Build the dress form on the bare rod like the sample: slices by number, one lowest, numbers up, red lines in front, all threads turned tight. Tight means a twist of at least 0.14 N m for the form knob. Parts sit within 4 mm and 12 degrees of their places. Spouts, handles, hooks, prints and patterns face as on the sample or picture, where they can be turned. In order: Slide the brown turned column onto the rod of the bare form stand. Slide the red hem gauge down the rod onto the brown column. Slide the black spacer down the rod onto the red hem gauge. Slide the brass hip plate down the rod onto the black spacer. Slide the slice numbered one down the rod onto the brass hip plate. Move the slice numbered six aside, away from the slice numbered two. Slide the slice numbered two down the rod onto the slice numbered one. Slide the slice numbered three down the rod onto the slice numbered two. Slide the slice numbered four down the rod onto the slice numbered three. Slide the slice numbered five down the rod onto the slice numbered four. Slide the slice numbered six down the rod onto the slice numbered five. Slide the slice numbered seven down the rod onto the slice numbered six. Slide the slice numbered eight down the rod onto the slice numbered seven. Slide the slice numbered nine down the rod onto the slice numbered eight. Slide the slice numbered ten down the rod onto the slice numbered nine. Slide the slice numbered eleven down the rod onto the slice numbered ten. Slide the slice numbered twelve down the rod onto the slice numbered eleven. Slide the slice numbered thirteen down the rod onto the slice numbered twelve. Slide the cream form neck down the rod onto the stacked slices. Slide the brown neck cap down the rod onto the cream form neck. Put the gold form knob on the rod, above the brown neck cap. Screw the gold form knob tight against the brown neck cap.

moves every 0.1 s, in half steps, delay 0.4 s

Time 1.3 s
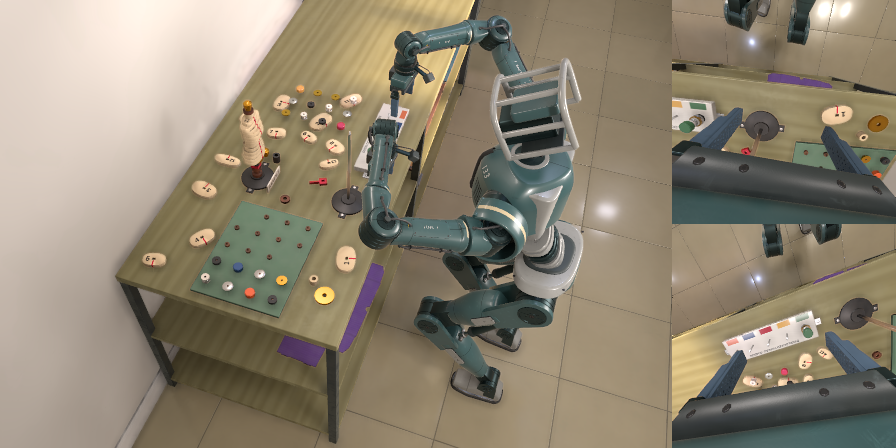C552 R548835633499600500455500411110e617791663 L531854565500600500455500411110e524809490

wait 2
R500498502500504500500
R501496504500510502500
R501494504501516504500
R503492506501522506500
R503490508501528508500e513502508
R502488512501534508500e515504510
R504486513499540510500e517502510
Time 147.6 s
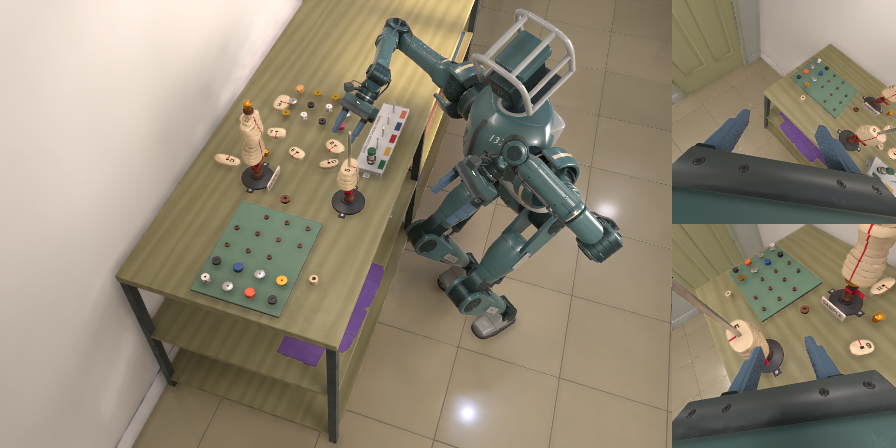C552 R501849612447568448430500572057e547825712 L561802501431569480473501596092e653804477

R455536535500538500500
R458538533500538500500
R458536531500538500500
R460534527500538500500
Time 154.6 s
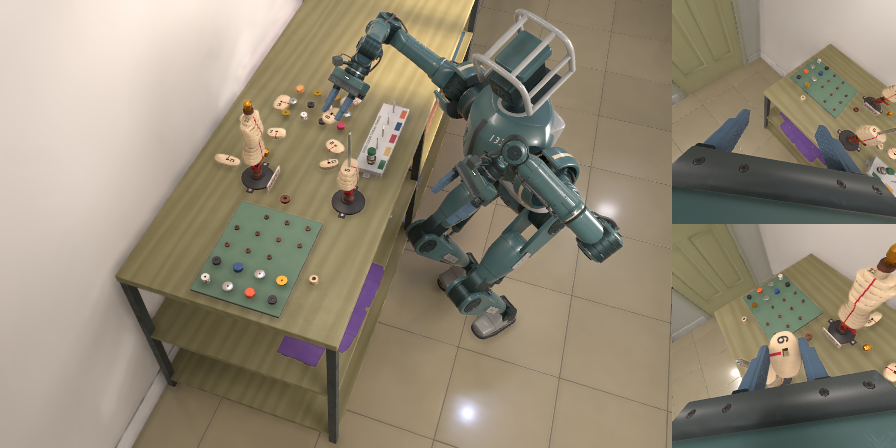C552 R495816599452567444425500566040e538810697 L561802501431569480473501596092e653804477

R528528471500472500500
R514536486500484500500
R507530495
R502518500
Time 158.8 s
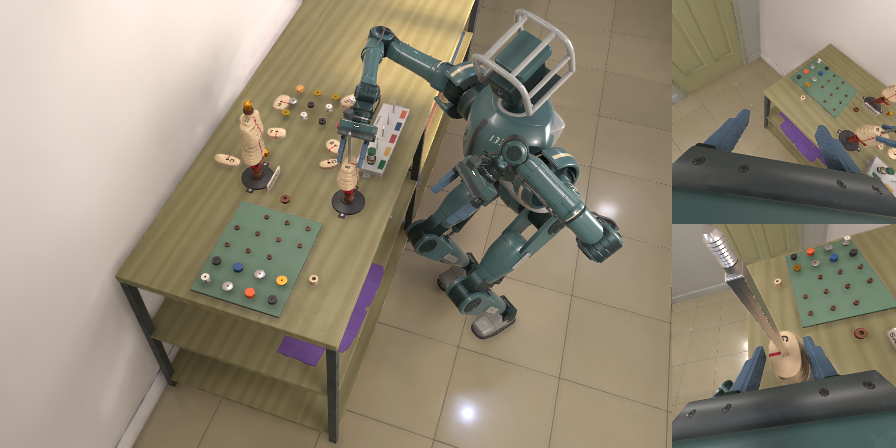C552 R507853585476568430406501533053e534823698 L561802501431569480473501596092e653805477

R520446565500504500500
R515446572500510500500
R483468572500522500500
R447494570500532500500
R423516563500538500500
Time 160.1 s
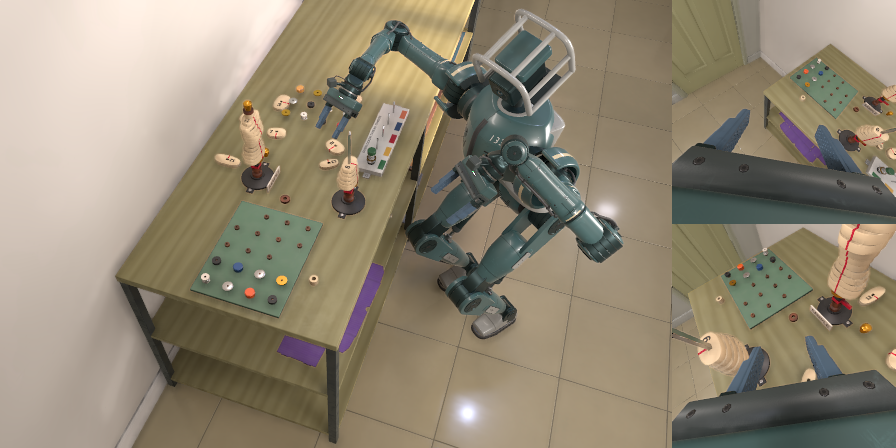C552 R487849617449568448429500570059e547828712 L561802501431569480473501596092e653805477

R432550576500538500500
R437552581500540500500
R443552585500540500500
R447552586502536500500
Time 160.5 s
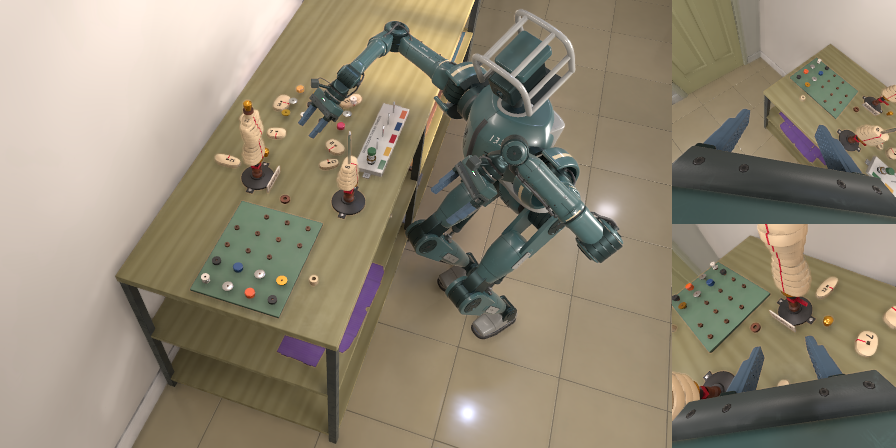C552 R471859630436568464452501587059e548829713 L561802501431569480473501596092e653805477

R453552585502534500500
R460550574500530502500
R468546560500526502500e491502491
R477540541500518500500e489500489
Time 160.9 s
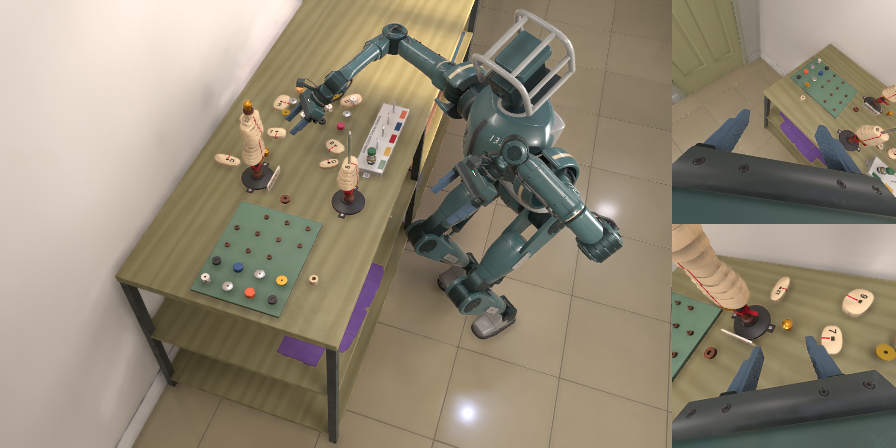C552 R457870647429568483478501598059e547831712 L561802501431569480473501596092e653805477

R485534524500512500500e489502489
R493522511500506500500
hold
hold
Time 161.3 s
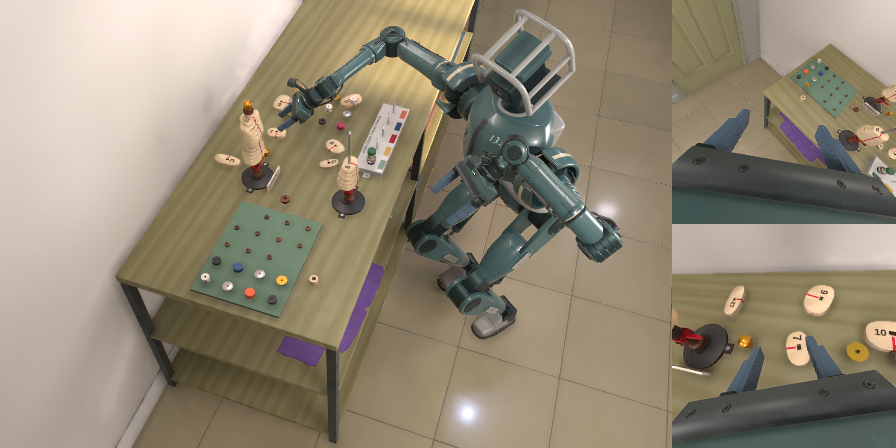C552 R448881663426568500500501600059e546832711 L561802501431569480473501596092e653804477

hold
R494516499
R486534500
R486540500
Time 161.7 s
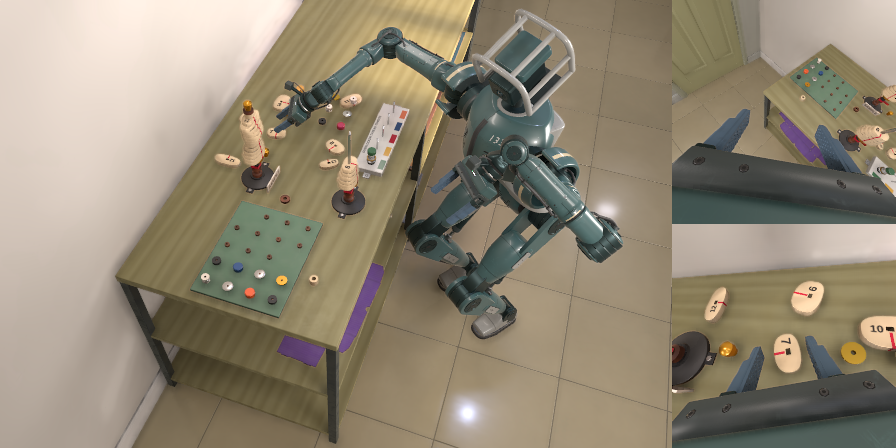C552 R446886666427568504506501600059e544833710 L561802501431569480473501596092e653805477

R490536499
R496526499
R498518500
R500510500
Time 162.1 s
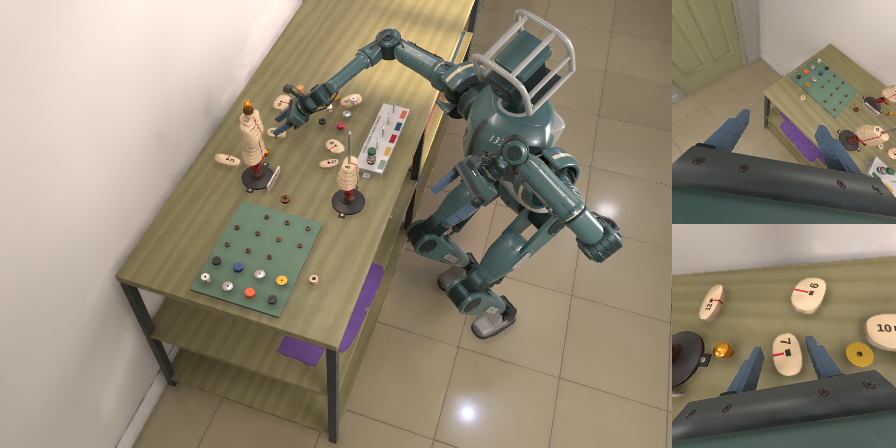C552 R444890666427568504506501600059e543833708 L561802501431569480473501596092e653805477

hold
R500500500
hold
R500500500500500500460
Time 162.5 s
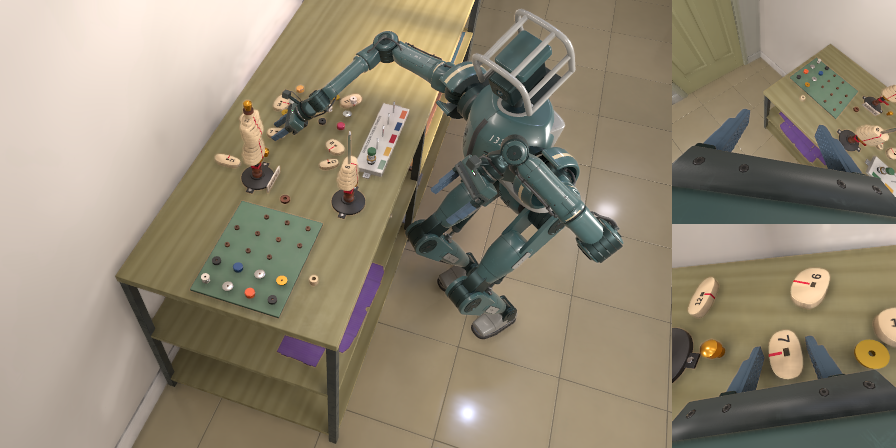C552 R443896666427568504506501600059e541835707 L561802501431569480473501596092e653805477

R500500500500500500460
R500500500500500500460
R500500500500500500460
R500500500500500500490
R500500500500500500490
R500500500500500500490
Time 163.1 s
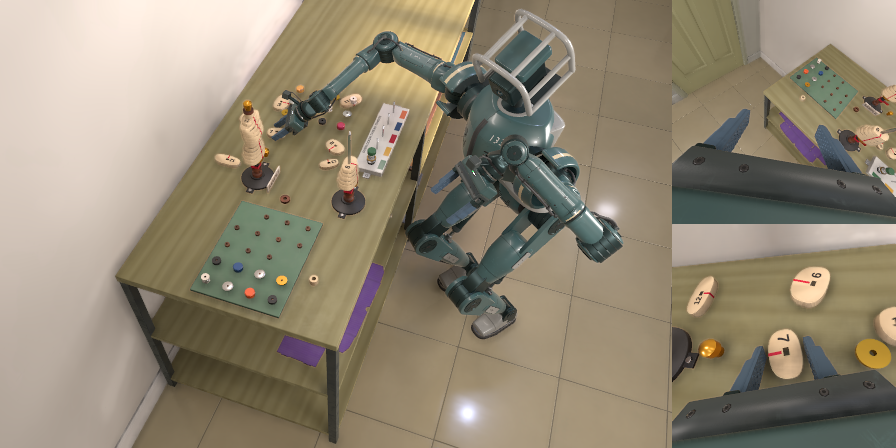C552 R443896666427568504506501600049e541835707 L561802501431569480473501596092e653805477

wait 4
R500472500
R502442496500498500500
R513424479500490500500
R523422461500480500500
R531420443500472500500
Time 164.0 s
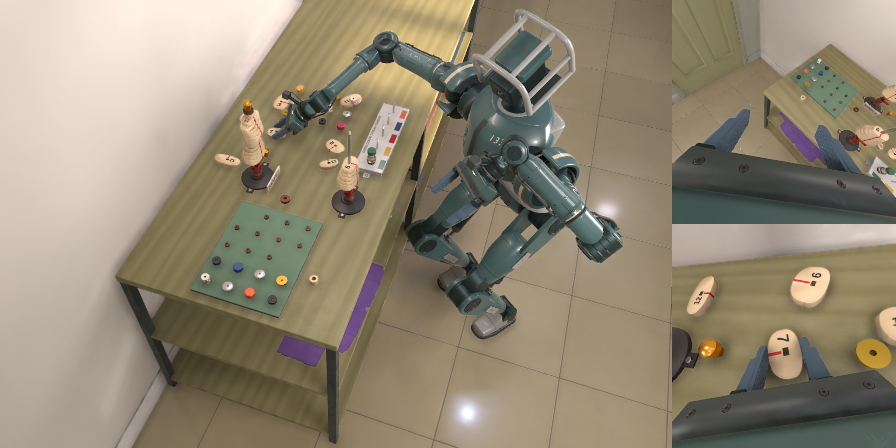C552 R443896666427568504506501600043e541835707 L561802501431569480473501596092e653805477

R538422436500470500500
R543424433500470500500
R545424433500470500500e507482505
R545424433500470500500
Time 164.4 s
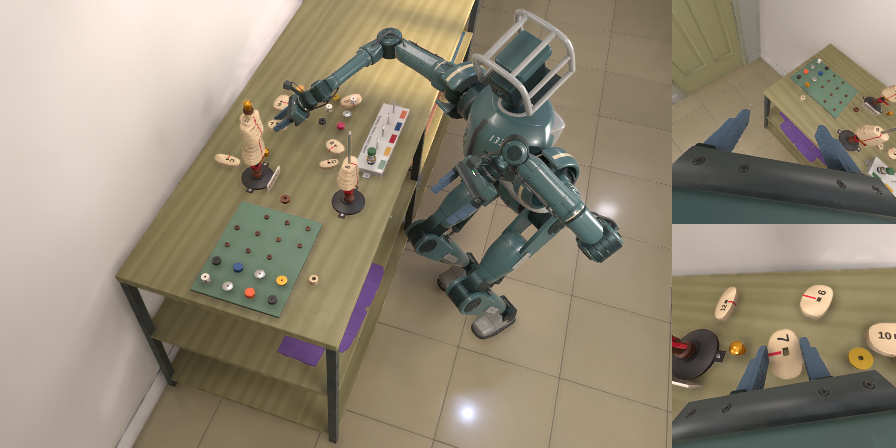C552 R446881662426568498499501600043e544832710 L561802501431569480473501596092e653805477

R545424433500470500500
R547426433500468500500
R549424434500468500500
R551426434500468498500
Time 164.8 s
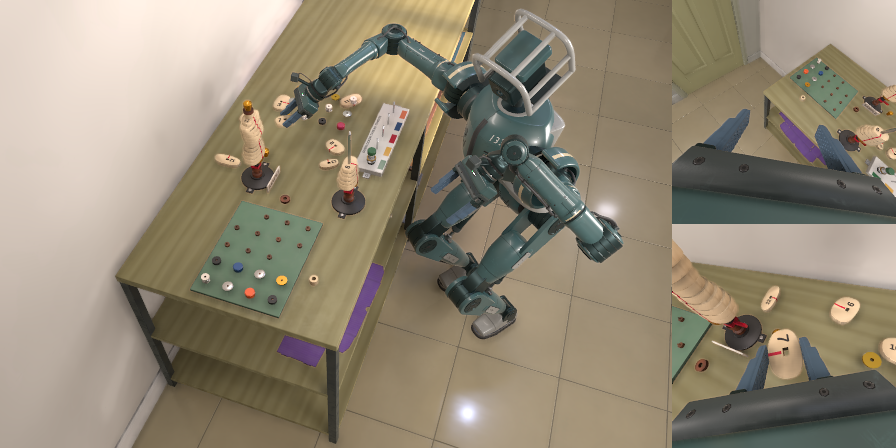C552 R455865648428568482477500597043e547830712 L561802501431569480473501596092e653804477

R551428434500468498500
R553430432500468500500e488472484
R555432432500468500500
R557434431500468500500
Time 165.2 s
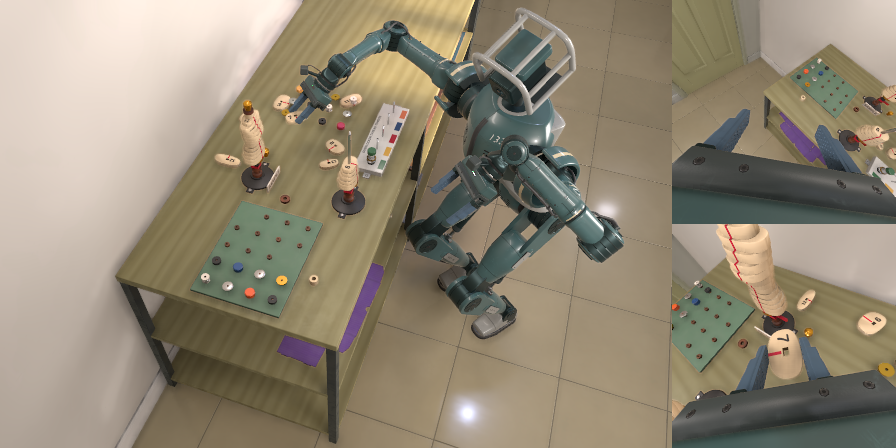C552 R465848634434567467455500589043e546827711 L561802501431569480472501596092e653804477

R559438429498468500500
R562442427498468500500
R564444427500468500500
R564450425500468500500e480466463
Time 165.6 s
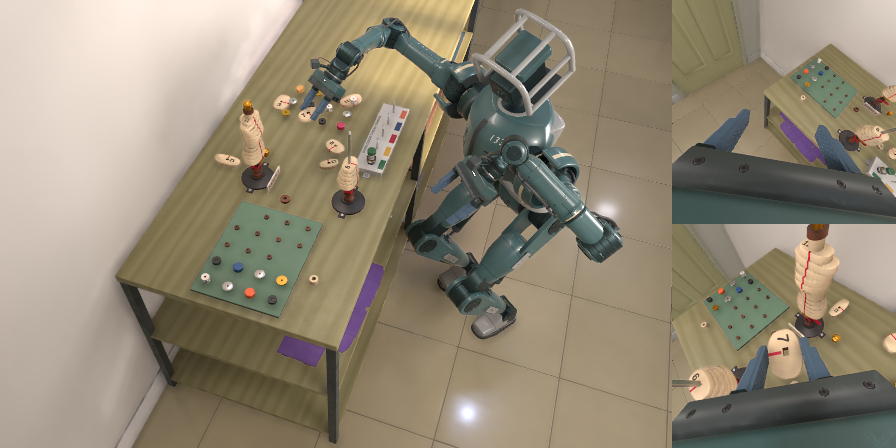C552 R477833620444568453436500576043e543821708 L561802501431569480473501596092e653805477

R564456423500468500500e481466461
R561464429500470500500e481472461
R556476437500472500500e482478464
R543496451498478500500
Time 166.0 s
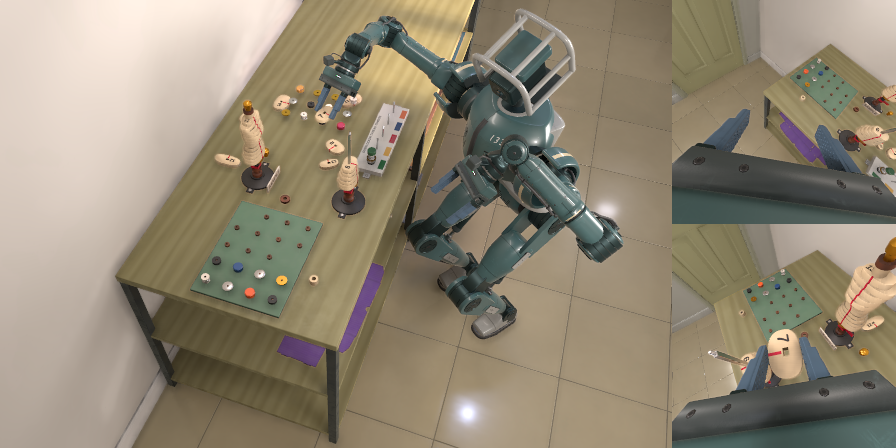C552 R490820605456568441419500559043e539816701 L561802501431569480473501596092e653804477

R528516467498484500500
R514526484
R505524495
R500514500
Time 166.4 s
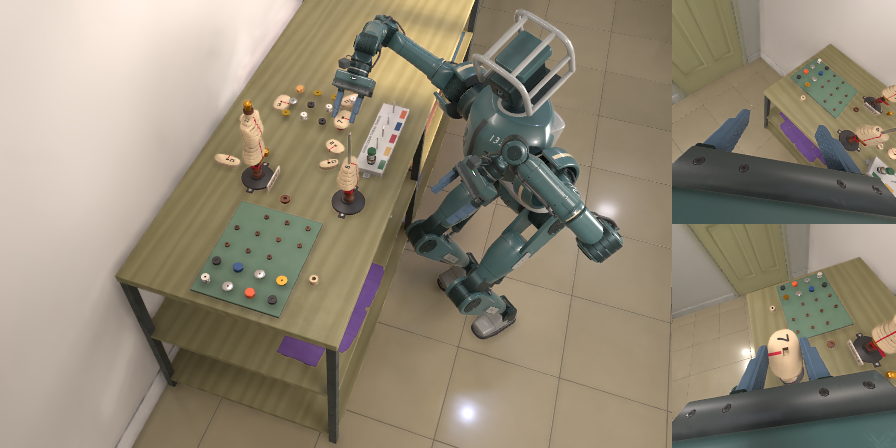C552 R504813590471568433408500540043e535809693 L561802501431569480473501596092e653805477

hold
R500502500
hold
hold
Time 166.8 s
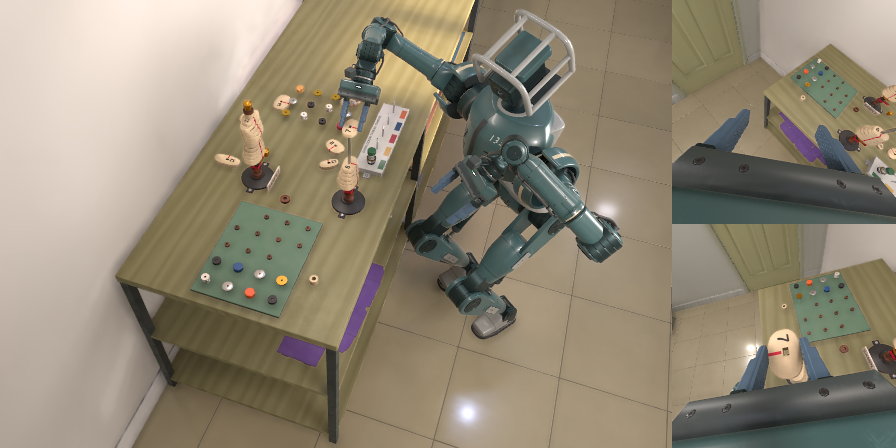C552 R508817585476567430406500533043e533810691 L561802501431569480473501596092e653805477

R498500500
R498502500
R498506500
R500508502
R500510502
R500512500
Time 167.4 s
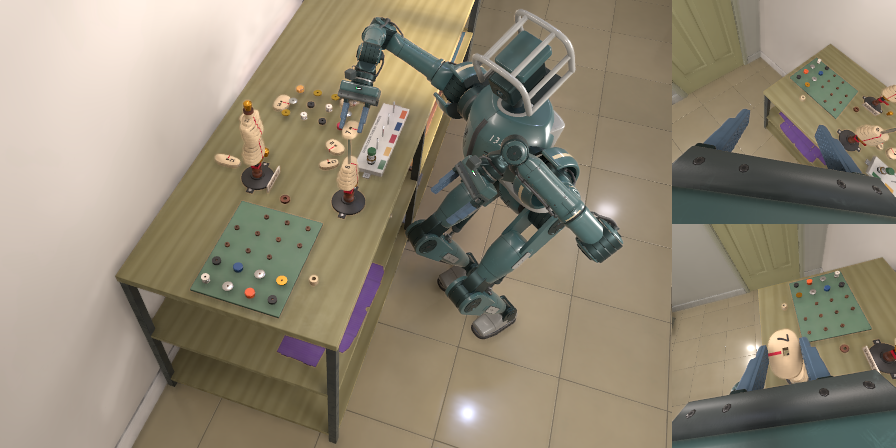C552 R508818585476567430406500533043e533811692 L561802501431569480473501596092e653805477

R500514498
R500512500500500498500
R500508502
hold
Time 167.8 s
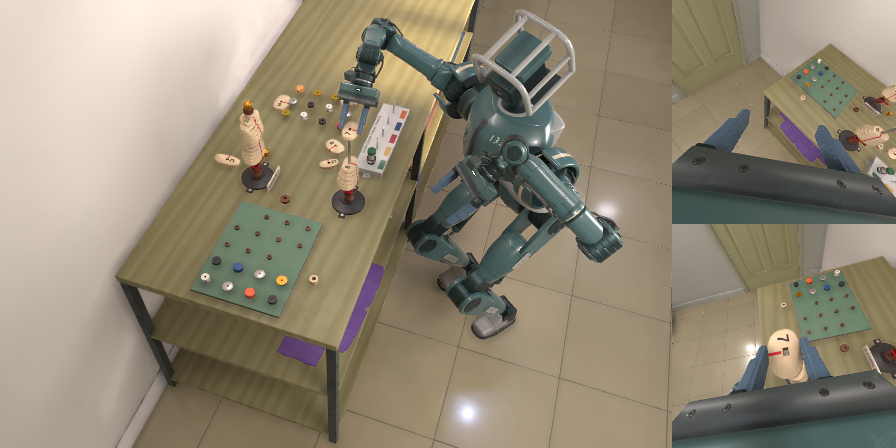C552 R507819585476567430406500533043e533811692 L561802501431569480473501596092e653805477

hold
hold
R500504500
R500510500
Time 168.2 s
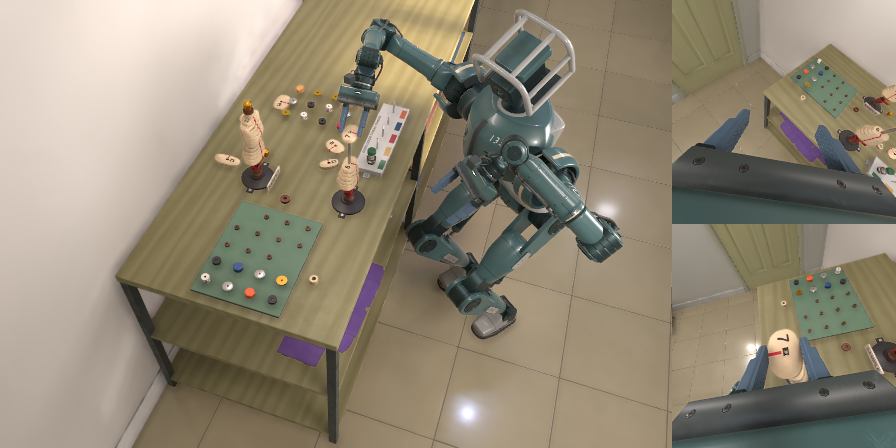C552 R507822585476568430406501533043e533812692 L561802501431569480473501596092e653805477

R500526500
R500542500
R500558500
R500570500
R500574500e504520513
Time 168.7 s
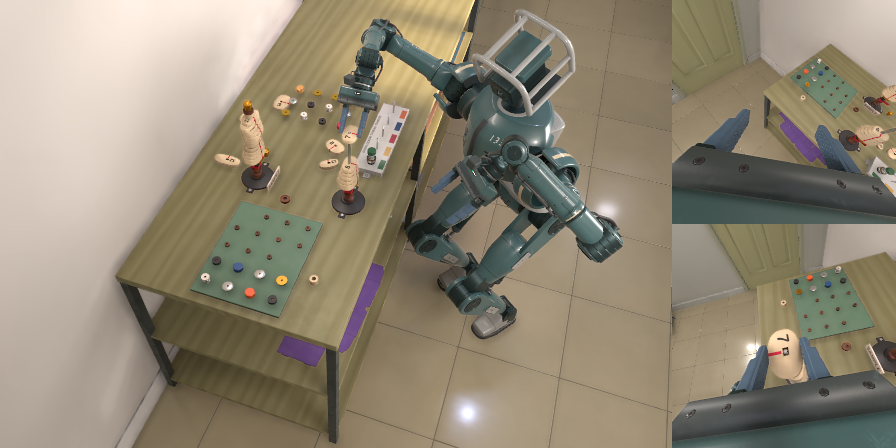C552 R507823585476568430406501533043e533813693 L561802501431569480473501596092e653805477

R500570500
R500558500
R500548500
R500534500
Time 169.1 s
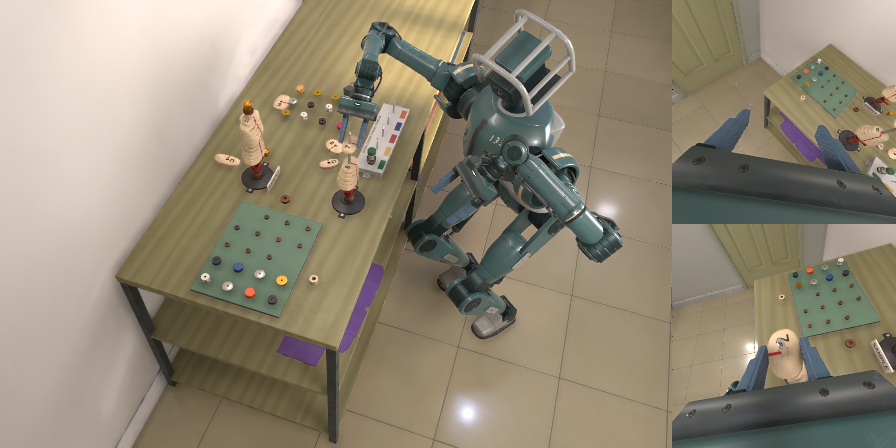C552 R507834585476568430406501533043e534818695 L561802501431569480473501596092e653805477

R500522500
R502510500
hold
hold
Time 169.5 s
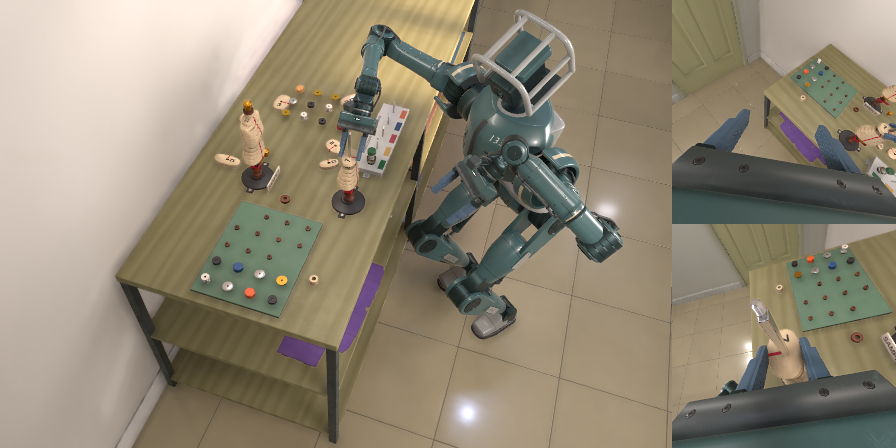C552 R507847585476568430406501533043e534821697 L561802501431569480473501596092e653805477

hold
R500500500500500500513
hold
hold
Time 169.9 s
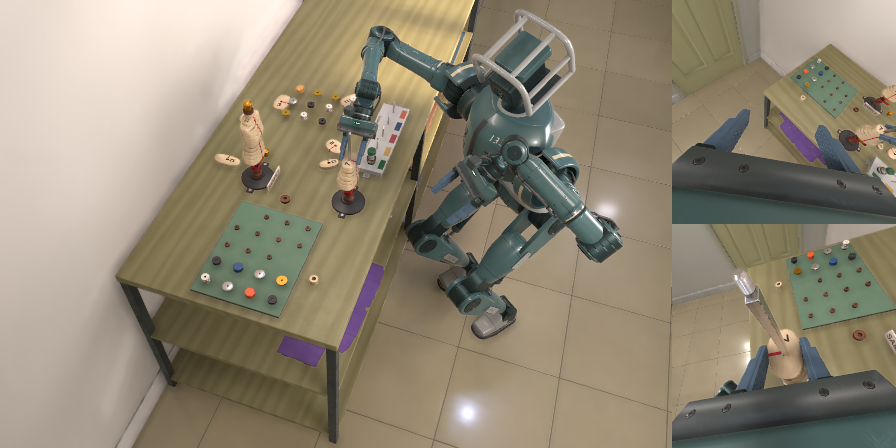C552 R508850585476568430406501533043e534823697 L561802501431569480473501596092e653805477

hold
hold
hold
R507484521500500500510
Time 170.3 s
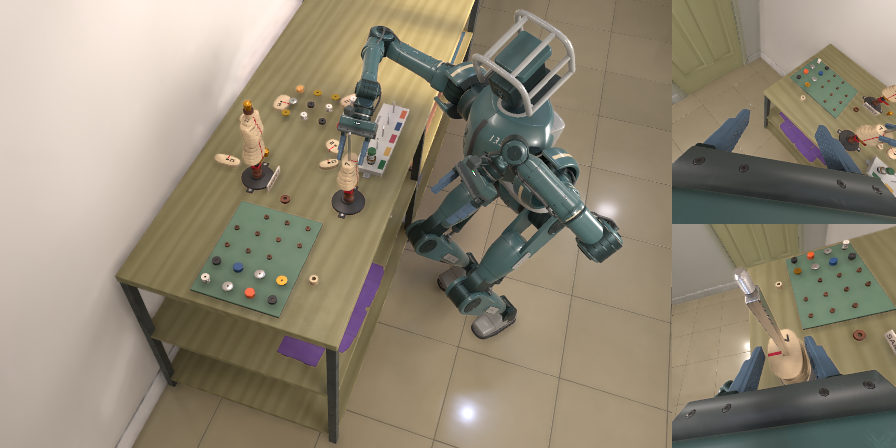C552 R508850585476568430406501533056e534823697 L561802501431569480473501596092e653805477

R515464542
R521450557502502502500
R520450561502508500500
R511464558502520498500
R500482550502530498500
R490500543504536499500
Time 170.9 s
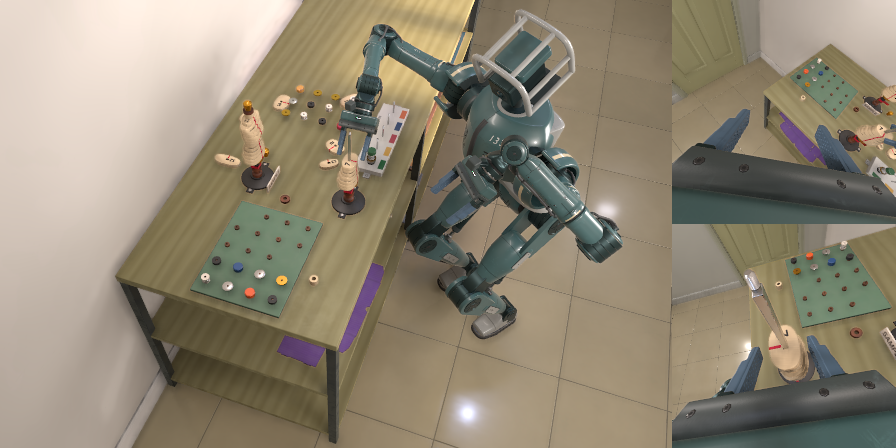C552 R509847590476567430406501533066e537823701 L561802501431569480473501596092e653805477

R485510542504538497500
R481516542502538496500
R479522540502538498500
R479526538504538499500
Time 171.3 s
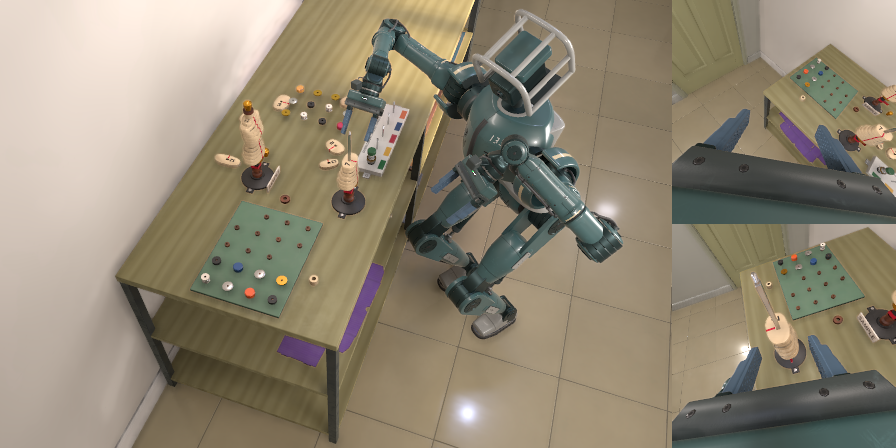C552 R511839602467569435411500546066e544823708 L561802501431569480473501596092e653805477

R481528536504536497500
R481528536502536496500e502496500
R482530534502538496500
R484530532502538496500
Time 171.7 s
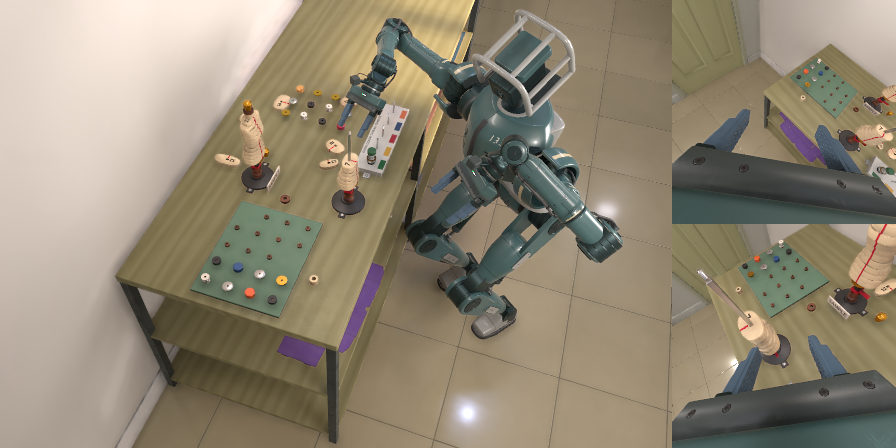C552 R507842611452571448427501569066e546824711 L561802501431569480473501596092e653805477

R484532532502536496500
R486532532502536496500
R488534533502538496500
R490534531501538496500
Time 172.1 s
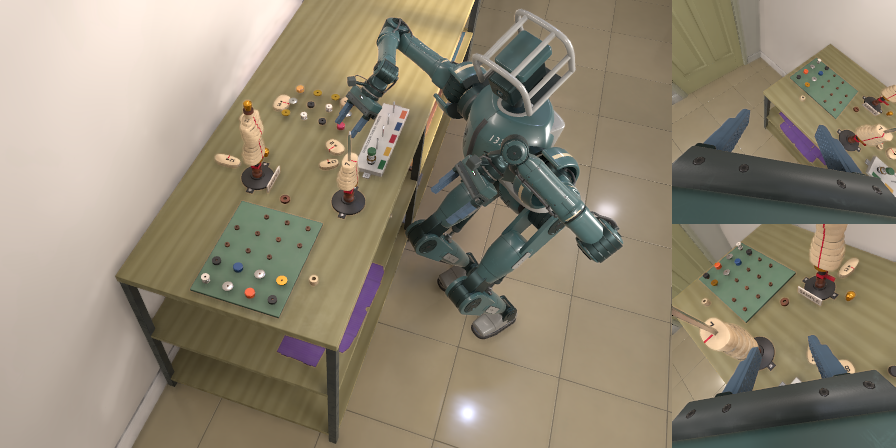C552 R503848618442573464449501586066e546824711 L561802501431569480473501596092e653804477

R490534531501538496500
R492534531501538496500
R494534530500536498500
R496536528501536496500
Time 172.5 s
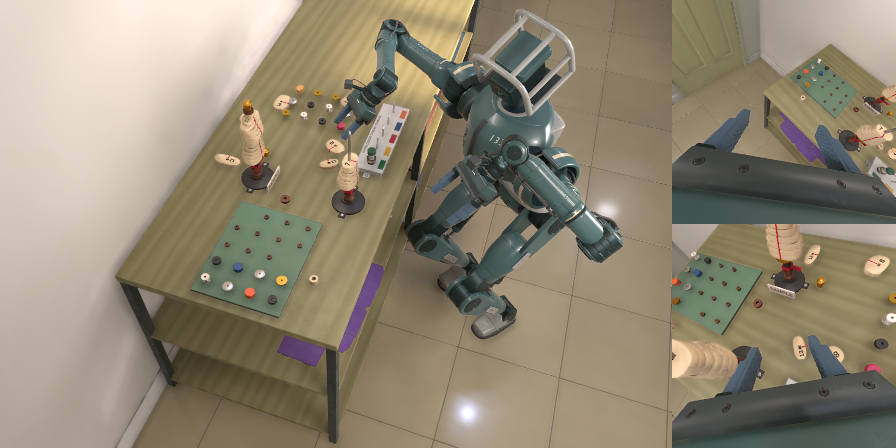C552 R500855625436575482474501597066e544824709 L561802501431569480473501596092e653805477

R496536528501538496500
R496536528501538496500e484498482
R498536528499536496500e489498489
R501534526498536498500
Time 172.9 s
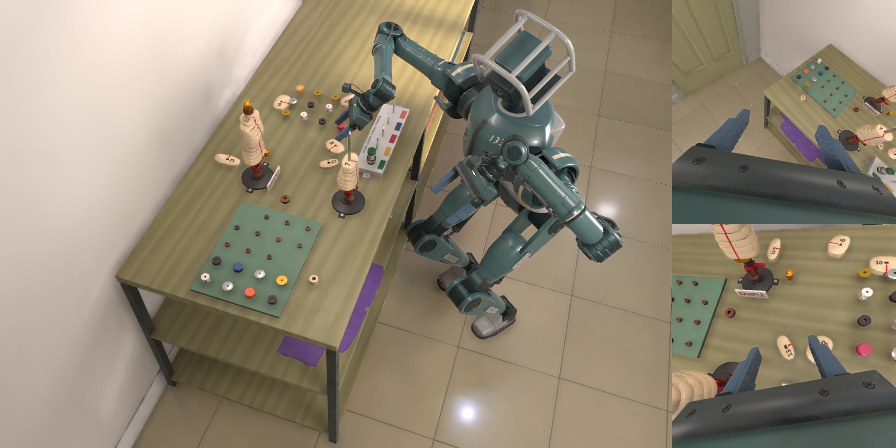C552 R498862632436577500501501600066e541825707 L561802501431569480473501596092e653805477

R501536526498538498500
R501536524499538496500
R501536524499538496500
R503536523499538496500
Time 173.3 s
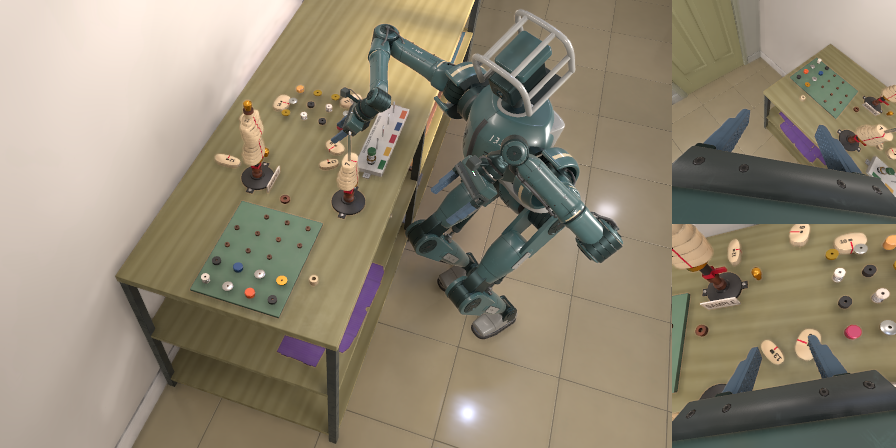C552 R497870638441579517528501596066e538825703 L561802501431569480473501596092e653805477

R501536520498536498500
R500534516498532498500
R498532514498526498500
R499520508
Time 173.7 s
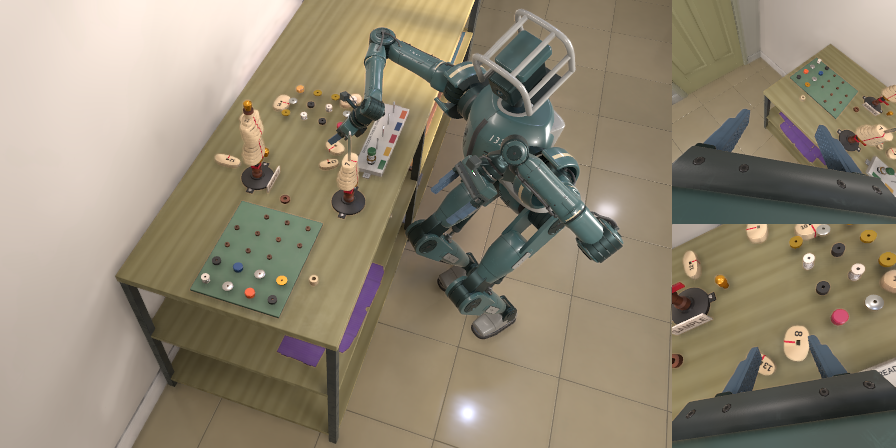C552 R497878643450581531554501584066e536827700 L561802501431569480473501596092e653805477

R500506502500504500500
hold
hold
R495518505
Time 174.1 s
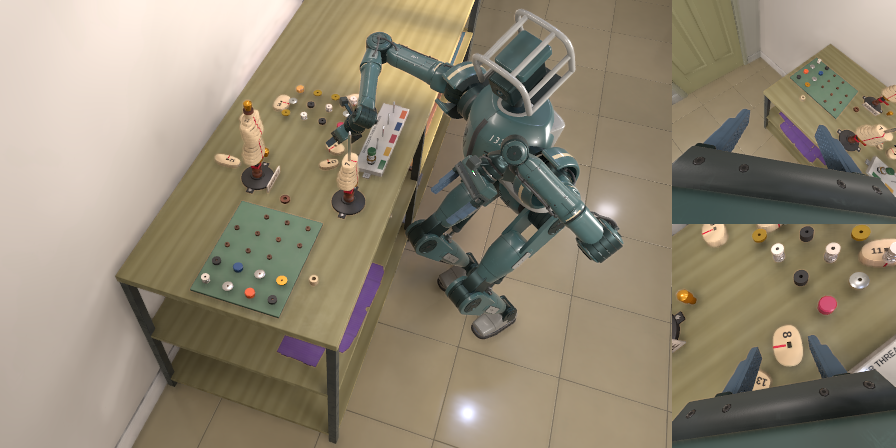C552 R497886647460582541573501569066e533830698 L561802501431569480473501596092e653805477

R491534511
R491540511
R493534507
R496526503e499502496
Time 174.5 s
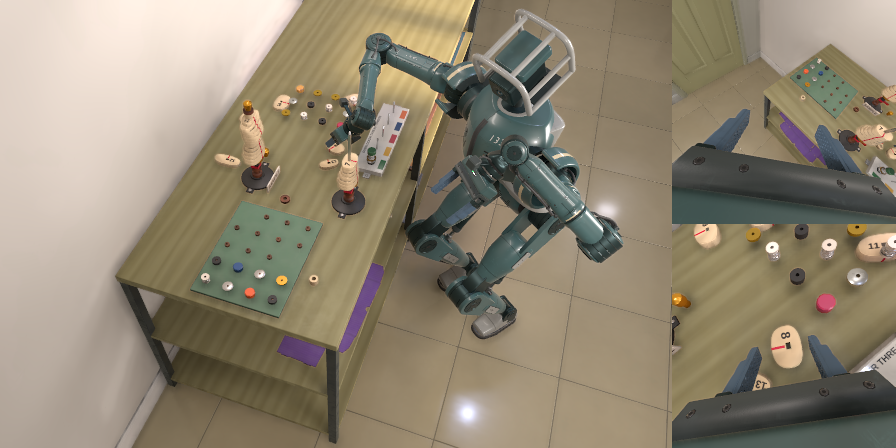C552 R497886647461582542574501567066e533830697 L561802501431569480473501596092e653805477

R500520502
R500510500
hold
hold
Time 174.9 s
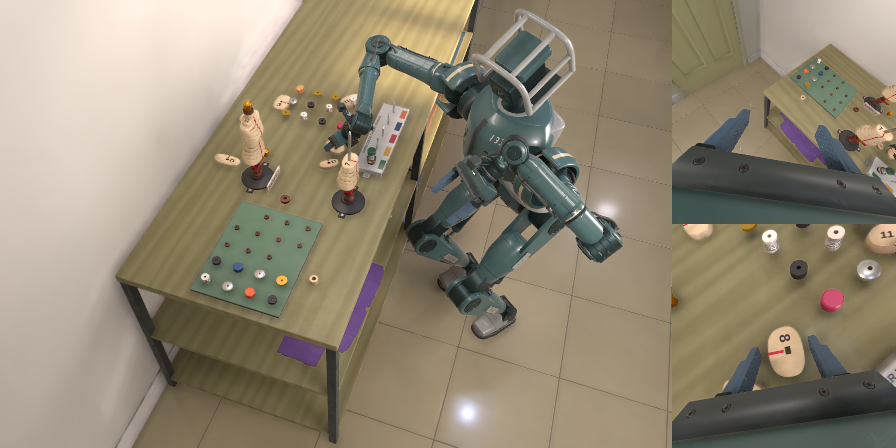C552 R495894649461582542574501567066e534832698 L561802501431569480473501596092e653805477

R500500500500500500460
R500500500500500500460
R500500500500500500460
R500500500500500500460
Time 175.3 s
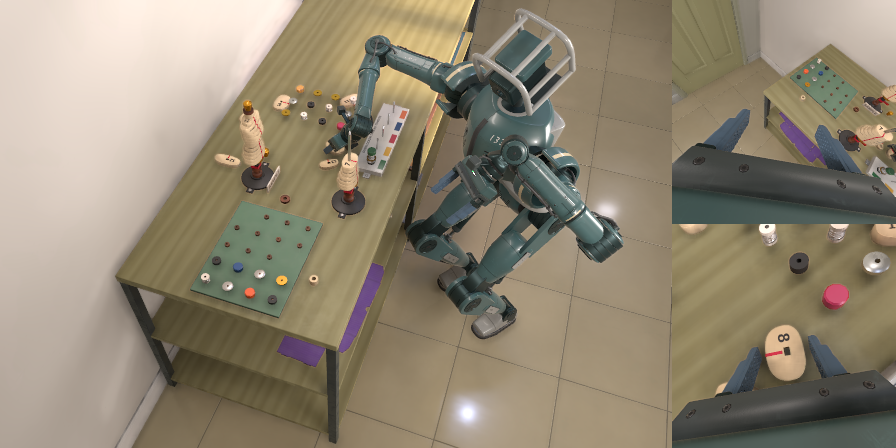C552 R495896649461582542574501567066e533832697 L561802501431569480473501596092e653804477

R500500500500500500490
R500500500500500500490
R500500500500500500490
hold
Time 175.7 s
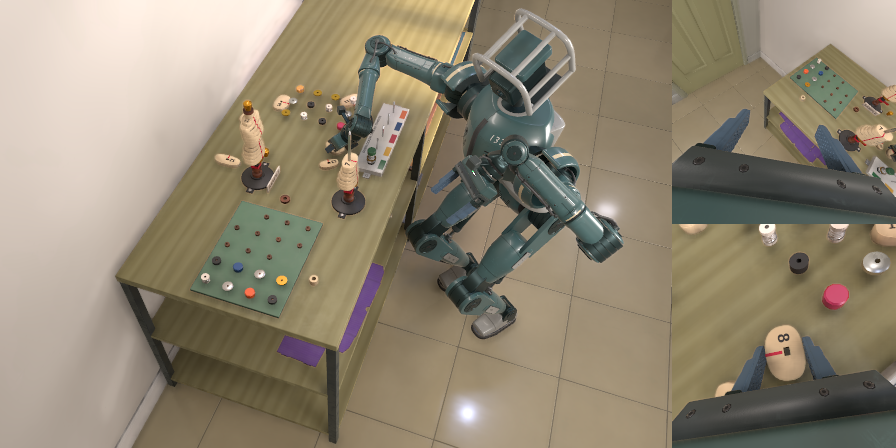C552 R495896649461582542574501567051e533832698 L561802501431569480473501596092e653804477

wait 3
R500472500
R500444498500498500500
R499432490500484500500
R500436482500470500500
R501438474500464500500
R502440470500462500500
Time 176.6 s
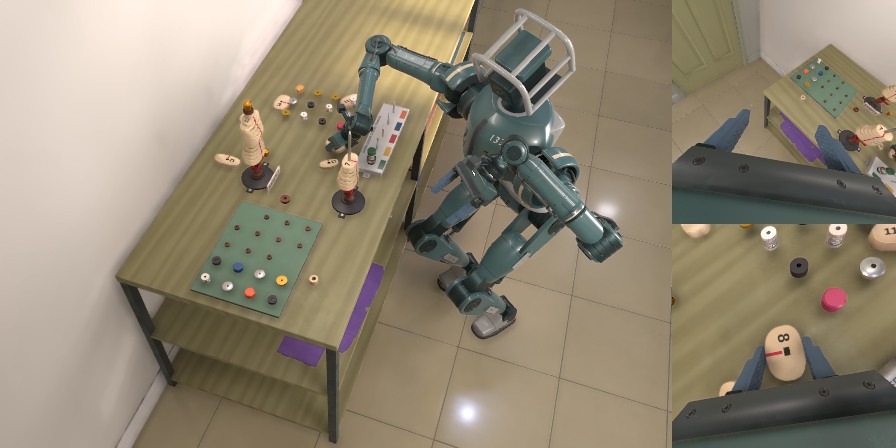C552 R495893649461582542574501568050e534832698 L561802501431569480473501596092e653804477

R502440466500462500500
R503440464500462500500
R505442464500462500500e508474503
R505442464500462500500e508474503
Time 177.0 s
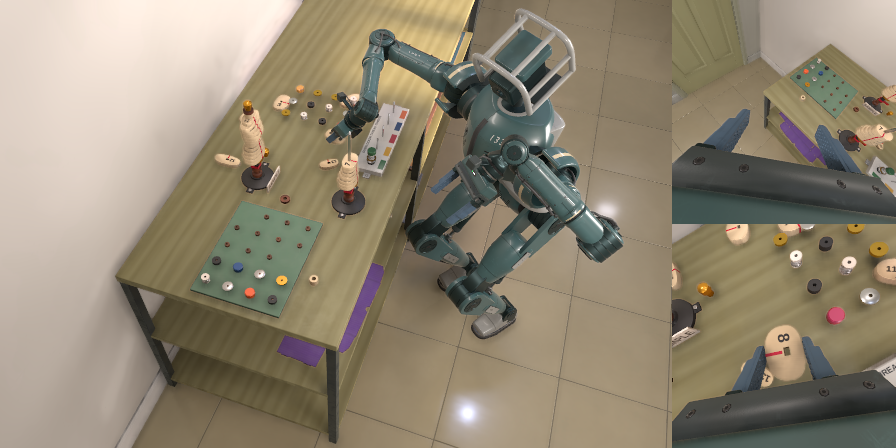C552 R496879645453582532558501582050e536828701 L561802501431569480473501596092e653804477

R505442462500462500500e504484501
R505442462500464500500e502486500
R505442462500464500500
R507442463500462500500
